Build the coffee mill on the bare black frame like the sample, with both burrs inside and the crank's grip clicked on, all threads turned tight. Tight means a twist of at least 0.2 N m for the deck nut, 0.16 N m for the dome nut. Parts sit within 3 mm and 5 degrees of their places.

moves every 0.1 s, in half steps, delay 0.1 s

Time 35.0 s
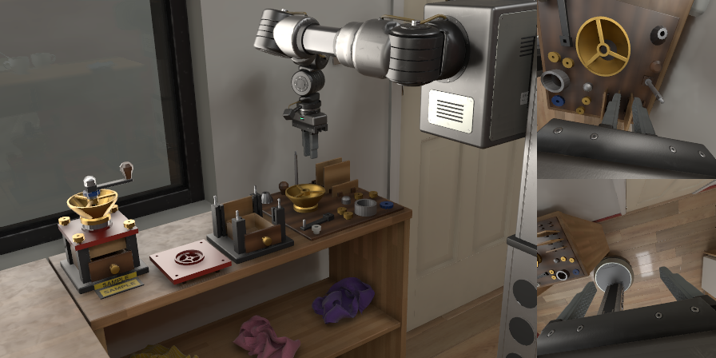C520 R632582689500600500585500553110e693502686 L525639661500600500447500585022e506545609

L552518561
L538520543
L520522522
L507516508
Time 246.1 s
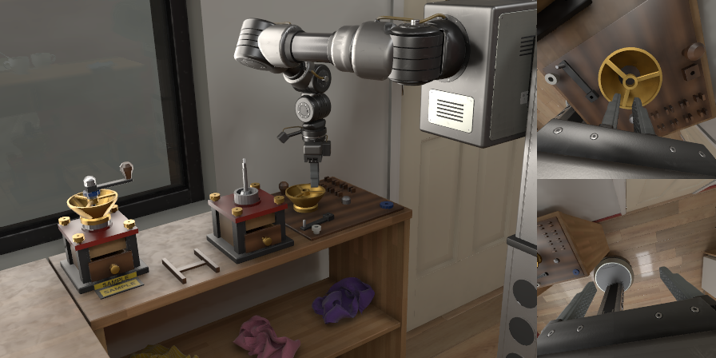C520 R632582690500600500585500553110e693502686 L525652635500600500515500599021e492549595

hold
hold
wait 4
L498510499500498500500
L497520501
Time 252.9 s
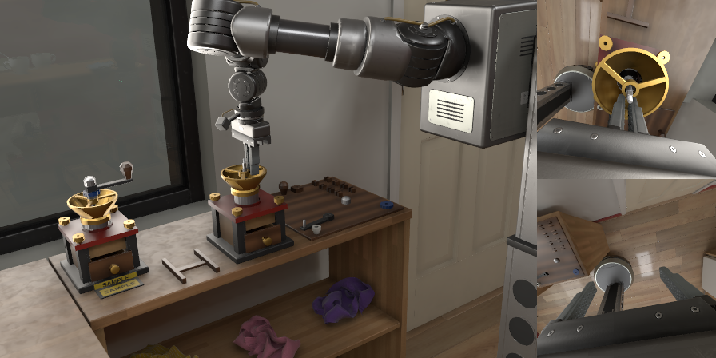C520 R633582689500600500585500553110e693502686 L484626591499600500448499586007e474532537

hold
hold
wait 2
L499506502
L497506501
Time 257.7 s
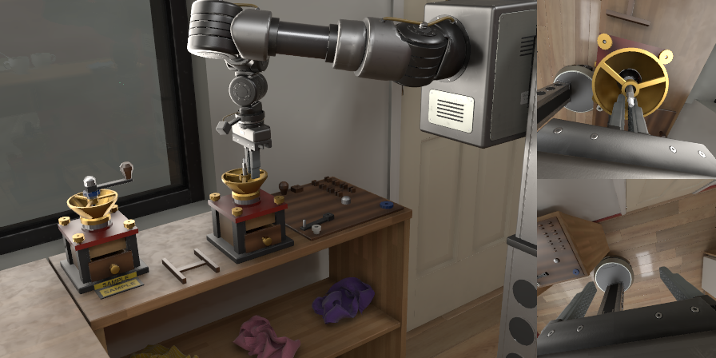C520 R632582689500600500585500553110e693502686 L485628591499600500448499586007e474533537

L498500499
hold
hold
hold
L500500500500500500510
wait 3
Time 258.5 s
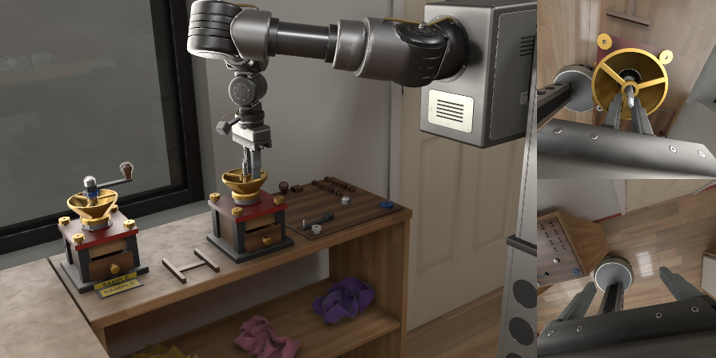C520 R632582689500600500585500553110e693502686 L485628591500600500448499585017e474533537

L500494500
L501480498
L507464499500506500522
L524452501500518500500
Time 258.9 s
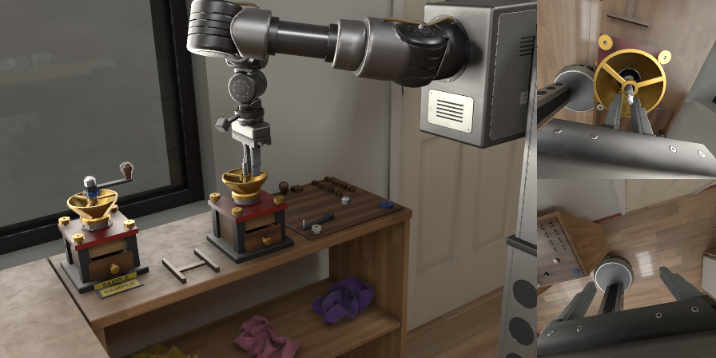C520 R632582689500600500585500553110e693502686 L485625591500600500448499586024e474533536

L546456504500534500500
L570486505500552500500
L583522505498564499500e504496552
L584554508498566499500
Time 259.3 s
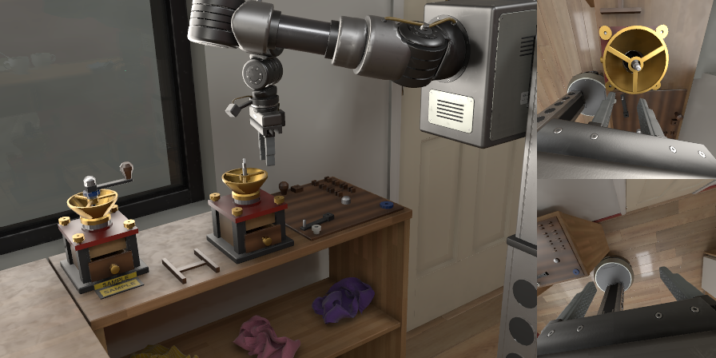C520 R632582689500600500585500553110e693502686 L496620592499600501476499597039e475529538

L579572508500562500500
L579578505500562500500
L575582503500558500500
L565588505500550500500e507584569
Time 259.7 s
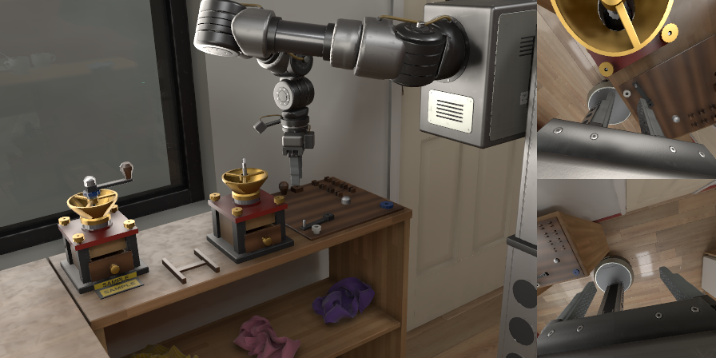C520 R632582689500600500585500553110e693502686 L513635593499600500523500597039e475534554

L550590504501538498500e507588551
L526588502501522498500
L509576500
L501554498
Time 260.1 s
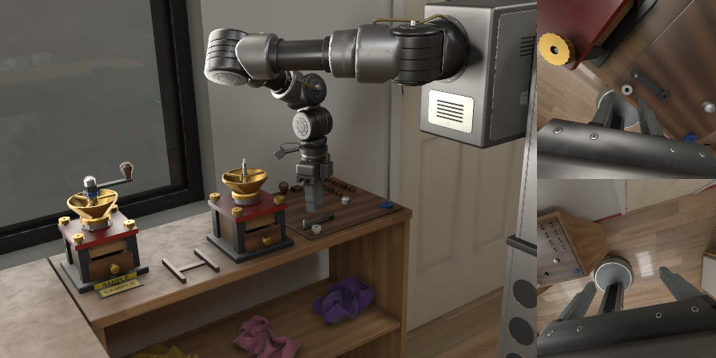C520 R632582690500600500585500553110e693502686 L522654594500600500545501589039e477551566

L500530500502500501500
L500512500
hold
hold
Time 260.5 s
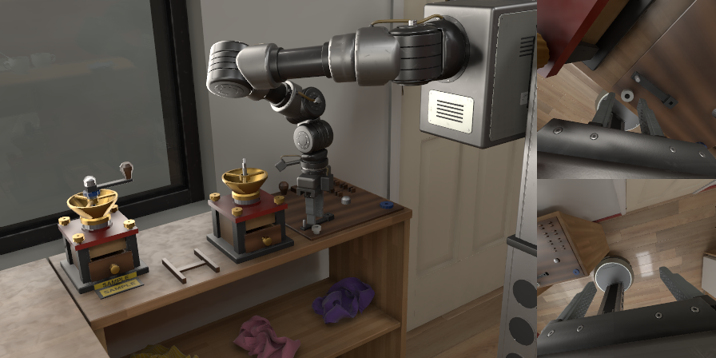C520 R632582689500600500585500553110e693502686 L522660594499600500545500589039e478557567

hold
hold
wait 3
L502508501
L504518502
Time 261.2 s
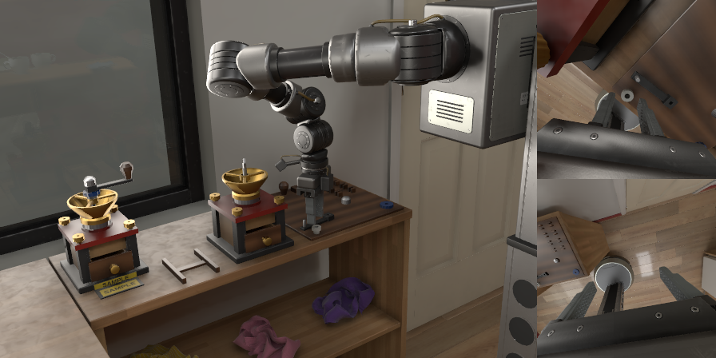C520 R632582689500600500585500553110e693502686 L522659594499600500545500589039e478557567

L504526500498500499500
L502526501
L500522500
L500514500
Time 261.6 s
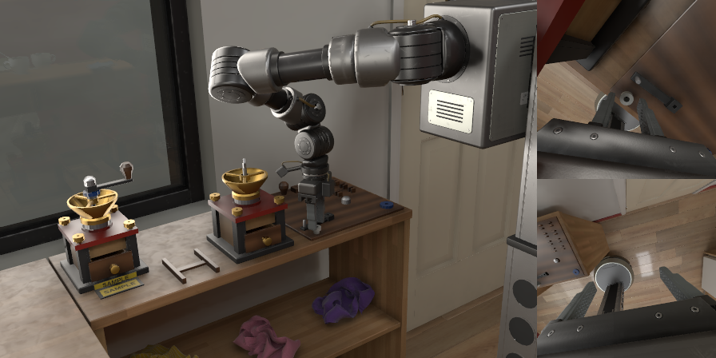C520 R632582689500600500585500553110e693502686 L523664594500600499545501589039e479561568

L500508500
hold
hold
L500500500500500500460
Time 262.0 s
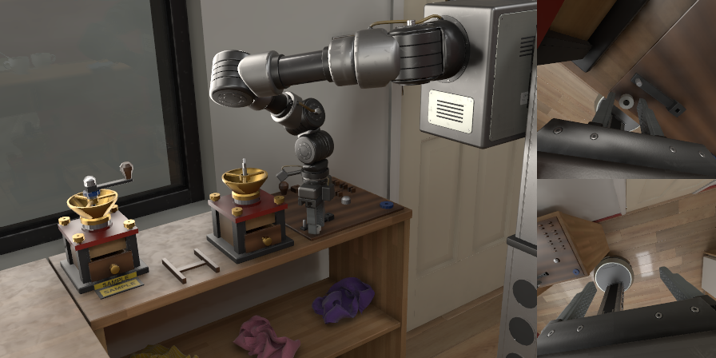C520 R632582689500600500585500553110e693502686 L523666594500600500545500589039e479563568

hold
hold
hold
hold
hold
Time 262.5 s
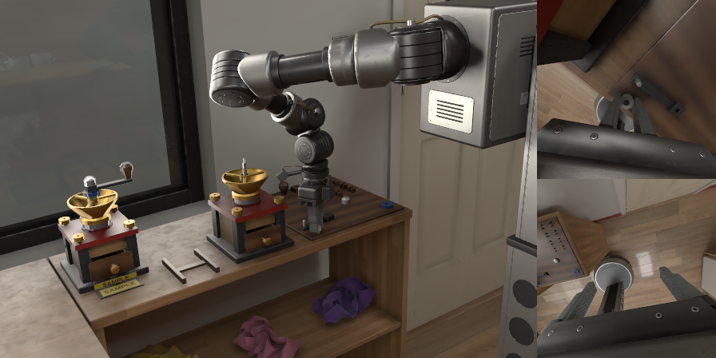C520 R632582689500600500585500553110e693502686 L523666594500600500545500589021e479563568

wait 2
L499484497
L501464498
L500436500e496450500
L500414500e496430500
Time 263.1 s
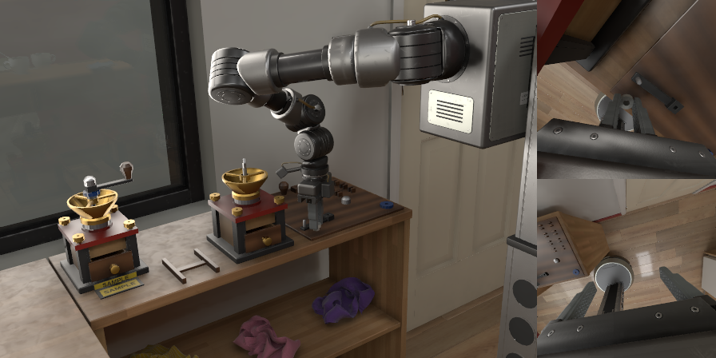C520 R632582689500600500585500553110e693502686 L522663594500600500545500589021e478560567

Re502500501 L496400500e493420487
L486398497e491422470
L465404493e488426446
L445414489e485434425
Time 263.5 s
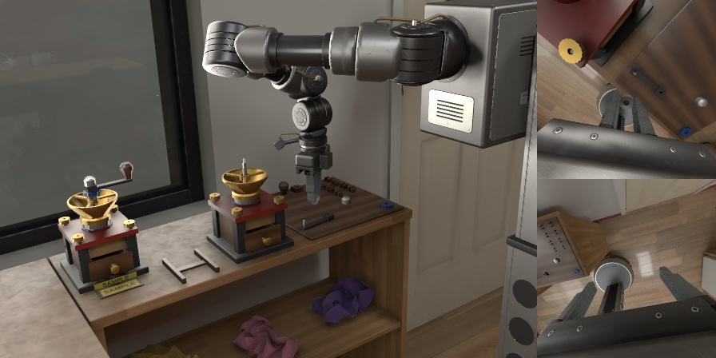C520 R632582690500600500585500553110e693502686 L521643594500600500545500589021e477545564

L432422487e488444415
L426426486500500500500e494454413
L424430485
L423428487
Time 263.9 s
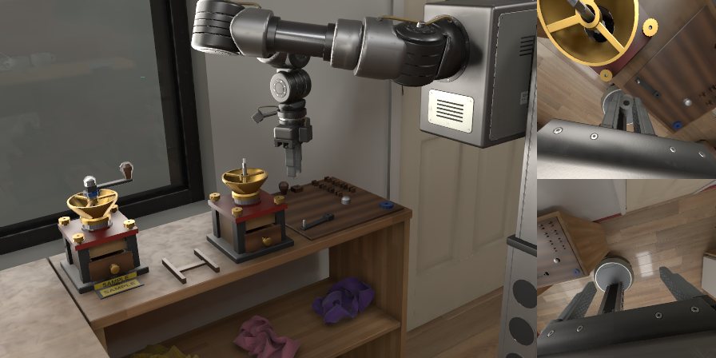C520 R632582689500600500585500553110e693502686 L508626591500600500545500589021e475532547

L422430486e507468436
L422436486e509464448
L426450486e508476459
L439470488e503492472
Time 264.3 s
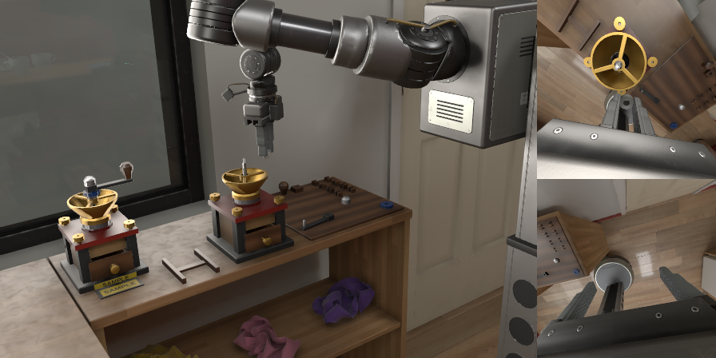C520 R632582689500600500585500553110e693502686 L491611588500600500545500589021e476526532

L461496493e500502487
L481512497
L496514500
hold
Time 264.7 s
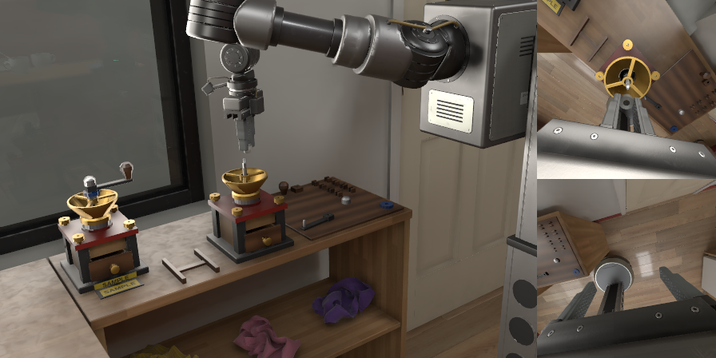C520 R632582689500600500585500553110e693502686 L482608586500600500545500589021e476525528

hold
hold
hold
hold
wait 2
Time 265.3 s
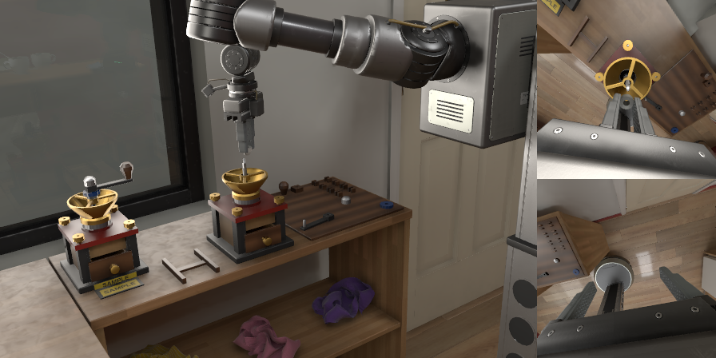C520 R632582689500600500585500553110e693502686 L482609586500600500545500589021e476526528

L494502503
L485506508
L485508508
L493510505
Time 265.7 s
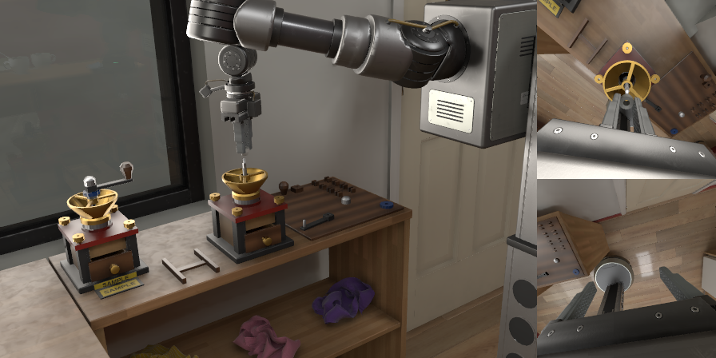C520 R632582689500600500585500553110e693502686 L480610587500600500545500589021e476526529

L499514502
L500522500
L501532498
L500540500
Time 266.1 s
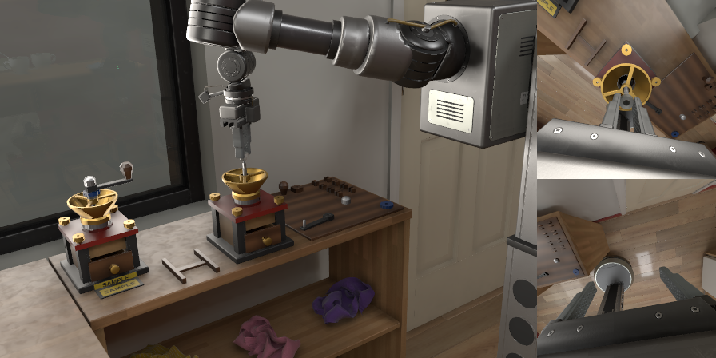C520 R632582689500600500585500553110e693502686 L479614588500600500545500589021e475527530

L498540499
L498532499
L500524500
L500516500
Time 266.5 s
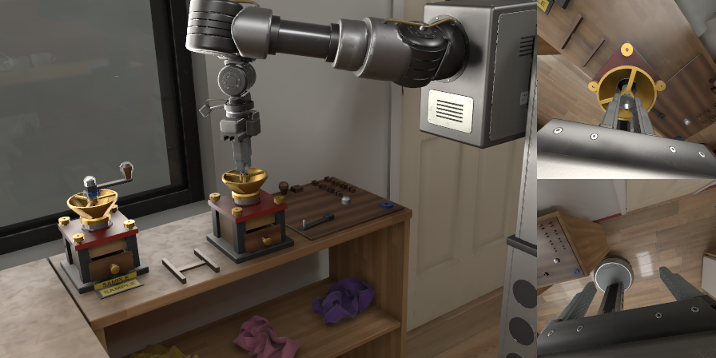C520 R632582689500600500585500553110e693502686 L479622588500600500545500589021e474531531

hold
hold
L500506500
hold
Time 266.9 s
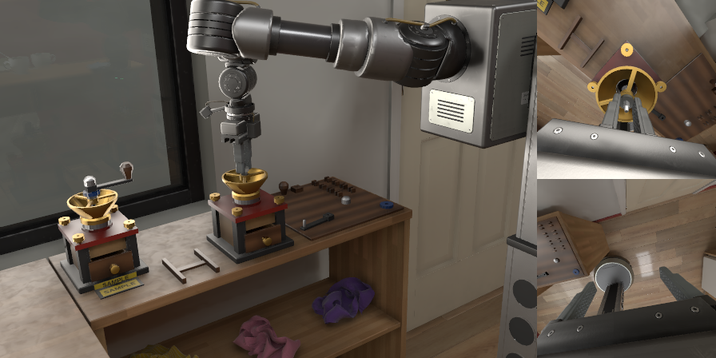C520 R633582689500600500585500553110e693502686 L479622588499600500545500589021e474532532

hold
L499506502
hold
L497504501
hold
L498504499
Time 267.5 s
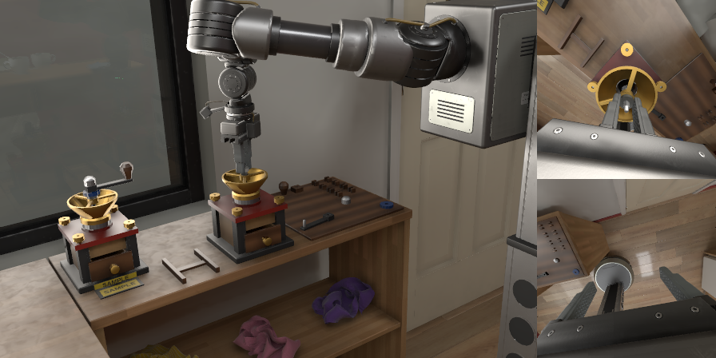C520 R633582689500600500585500553110e693502686 L479622588500600500545500589021e474532532

L499504497
L502504496
hold
L503504499
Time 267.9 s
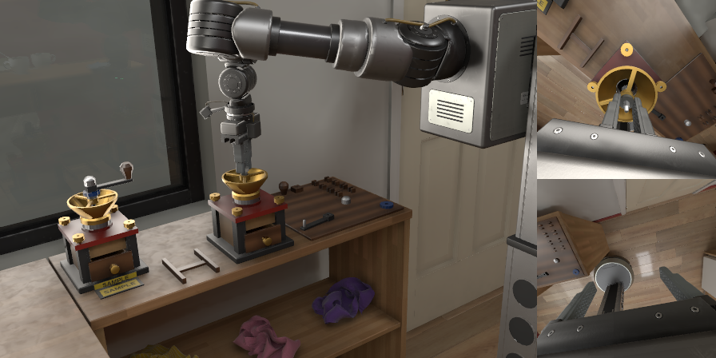C520 R632582689500600500585500553110e693502686 L480623588500600500545500589021e474532531

L501500503
hold
L500500504
L498500504
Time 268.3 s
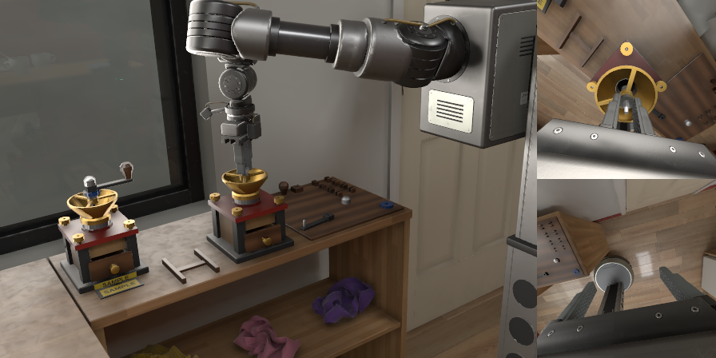C520 R632582689500600500585500553110e693502686 L480623588500600500545500589021e474532532

L497500501
L498500499
L499500497
hold
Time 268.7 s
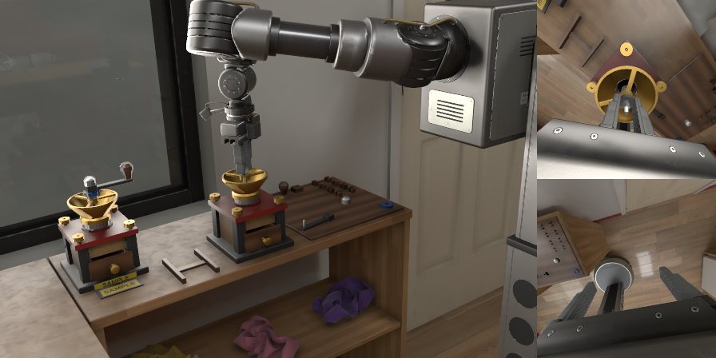C520 R632582689500600500585500553110e693502686 L479623588500600500545500589021e474532532

hold
hold
L500508500
L500512500
L500510500
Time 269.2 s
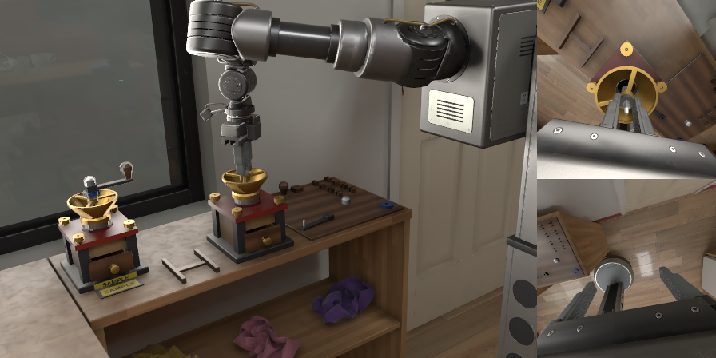C520 R632582689500600500585500553110e693502686 L479624588500600500545500589021e474533532

hold
hold
L500500500500500500513
hold
hold
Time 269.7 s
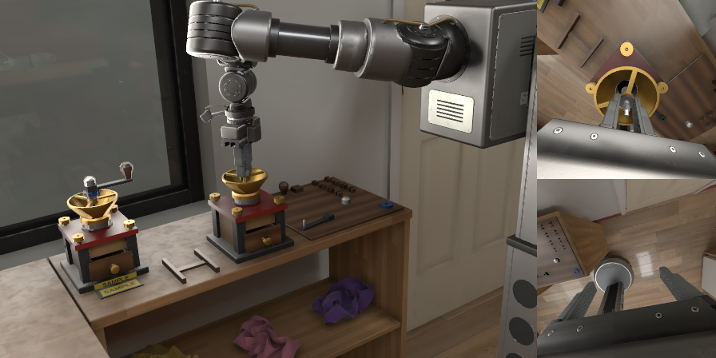C520 R632582689500600500585500553110e693502686 L479625588500600500545500589023e474533532

hold
L500496500
L501482498
L503464499500500500518e504478493
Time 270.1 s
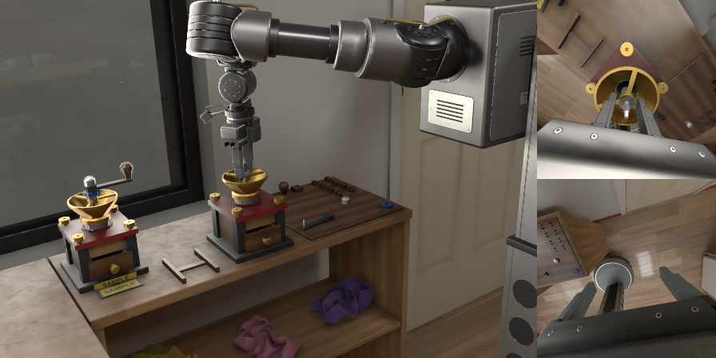C520 R632582689500600500585500553110e693502686 L479625588500600500545500589034e474533532

L507436504e506466492
L519420510e508460497
L550446522500500500500e507468522
L576486536e505474550
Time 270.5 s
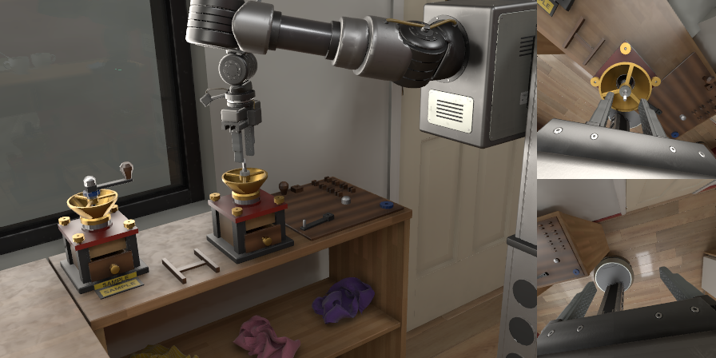C520 R632582689500600500585500553110e693502686 L481613589500600500545500589051e475527531

L587524541
L589544542
L589554542
L587554541
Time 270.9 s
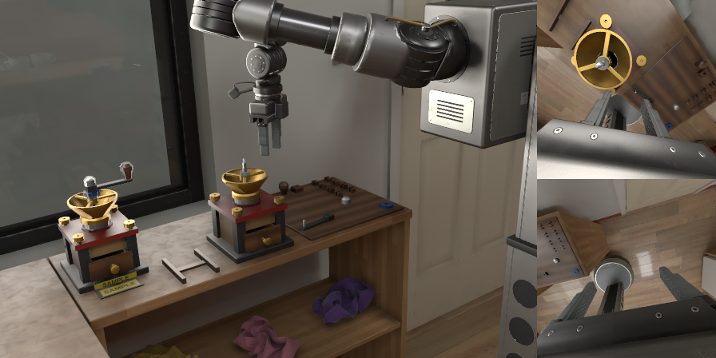C520 R632582689500600500585500553110e693502686 L498615597499600500545500589052e476524544

L588554539e519518605
L590554540
L590554540
L587552541
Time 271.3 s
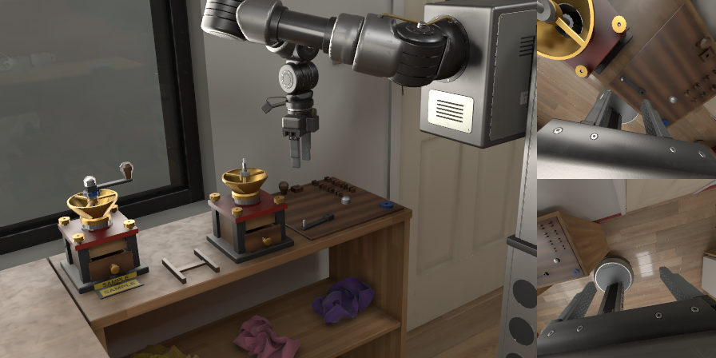C520 R632582689500600500585500553110e693502686 L517627605500600500545500589052e480529567

L585552540
L585554540
L588554539e561542598
L587552541
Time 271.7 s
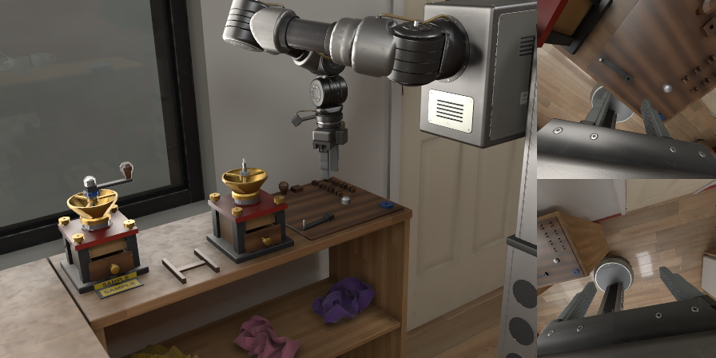C520 R632582689500600500585500553110e693502686 L535638614500600500545500589052e489538589

L587552541
L586552538
L584552538
L583552539
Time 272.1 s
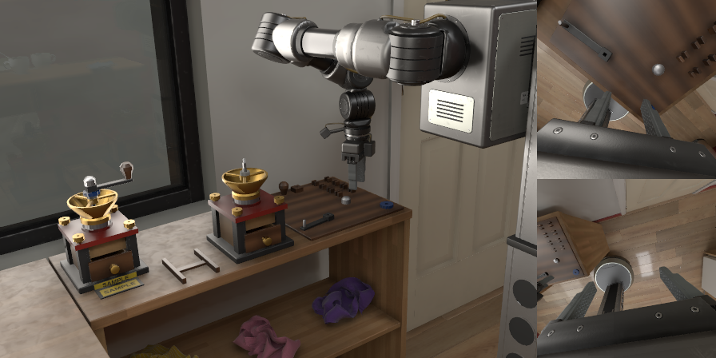C520 R632582690500600500585500553110e693502686 L554650623500600500545500589052e504548607

L578546537
L566538530e564532538
L545528522
L527518512
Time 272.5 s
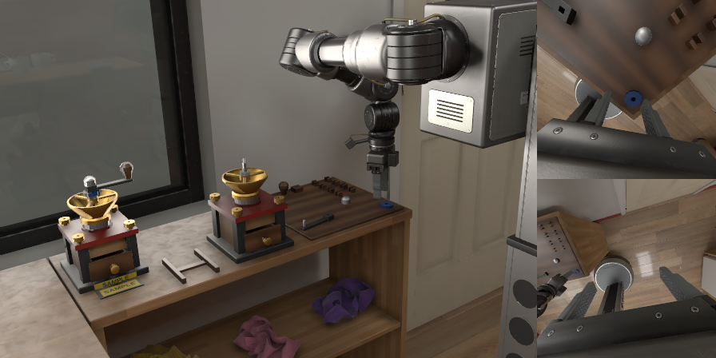C520 R632582690500600500585500553110e693502686 L570660630500600500545500589052e520558618

L513508505
hold
hold
hold
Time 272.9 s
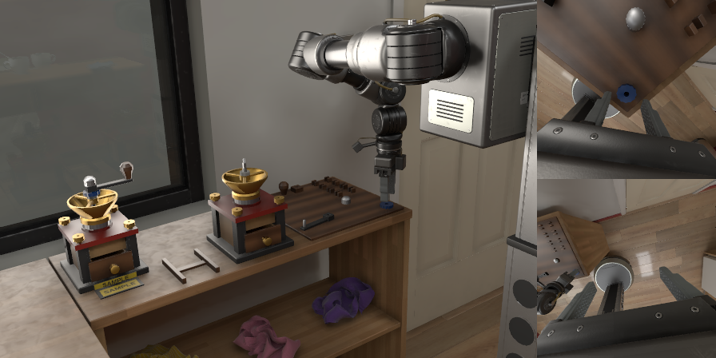C520 R632582689500600500585500553110e693502686 L574662632500600500545500589052e524560620

hold
hold
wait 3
L497510501
L497520501
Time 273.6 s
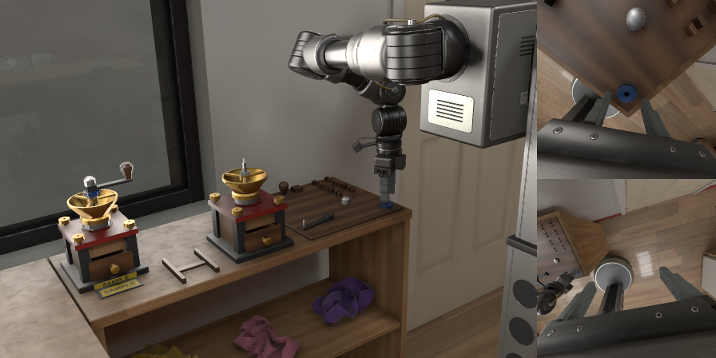C520 R632582689500600500585500553110e693502686 L574662632500600500545500589052e524560620

L498526499
L498526499500498500500
L498522499
L500514500
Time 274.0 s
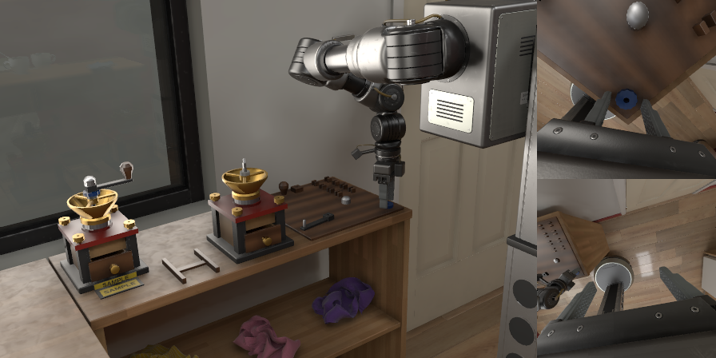C520 R632582689500600500585500553110e693502686 L574668632500600500544500590052e524564620

L500508500
L500502500
hold
L500500500500500500460
L500500500500500500460
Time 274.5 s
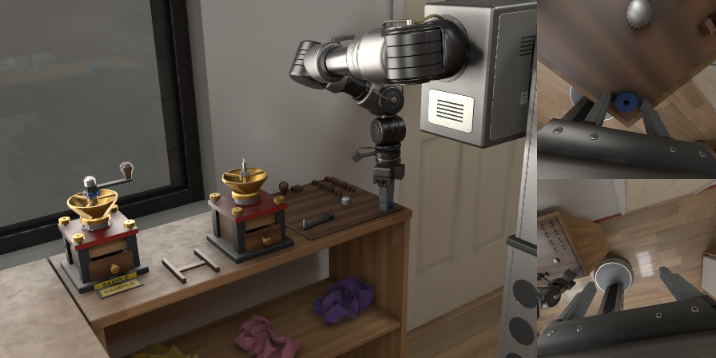C520 R632582689500600500585500553110e693502686 L574669632500600500544500590052e524566619

L502500501500500500460
L500500500500500500464
hold
hold
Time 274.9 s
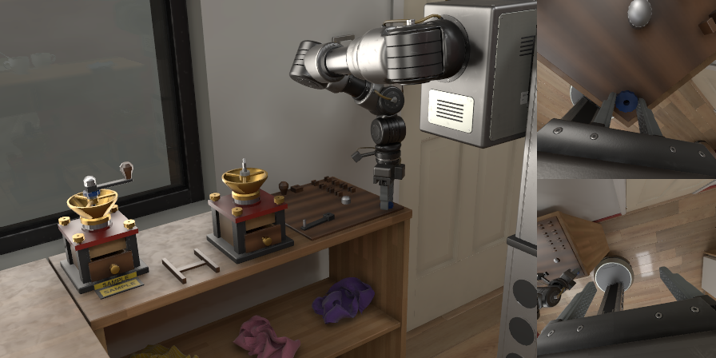C520 R632582689500600500585500553110e693502686 L574669632500600500544500590036e525566619

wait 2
L498484499
L493464496500498500500
L473444488500492500500
L450432476500484500500
